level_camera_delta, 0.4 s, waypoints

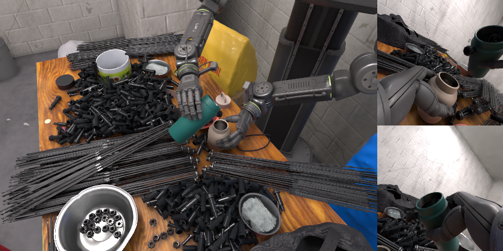R 33 534 489, 21 66 -72, -14 -71 -69, 53, tips 15 6 104, 17 71 105, 3 71 105, -11 70 102, -23 63 91. L 95 652 519, -93 35 -12, -13 0 99, 59, tips 12 -4 104, 18 -75 105, 3 -77 105, -11 -77 102, -23 -74 92. Camera 703, 1 76 64, 100 -1 0

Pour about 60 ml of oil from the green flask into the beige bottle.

R505506502497500506486t502551481i500471493m501482496r500494500l500501500 L500500499500500500485t500452485i499526497m500516498r501508500l500503501
